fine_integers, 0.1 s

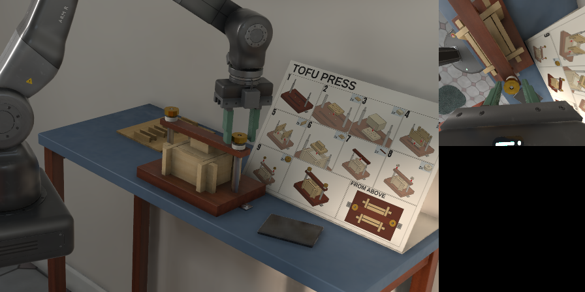R 524 -111 154, -1 0 -100, 100 -9 -1, 44. Camera -157 -1283 698, 44 81 -39, 89 -45 7
52434,-11116,15412,-23133,-21166,47,4388

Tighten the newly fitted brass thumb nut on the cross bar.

52401,-11199,15344,-17821,-25889,7,4388
